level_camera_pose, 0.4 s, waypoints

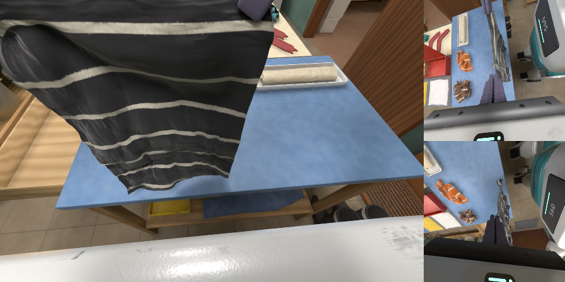R 41 57 192, -41 90 15, -35 -1 -94, 2. L -193 57 168, 41 88 24, 13 20 -97, 2. Base. Head -5 56. Camera 1252, 0 83 56, 100 0 0
R510514298459590515465499406002 L452514292541588524513520403002 B500500500 E500500

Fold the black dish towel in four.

R510524303466593513460498408001 L452524297534592520512517402005
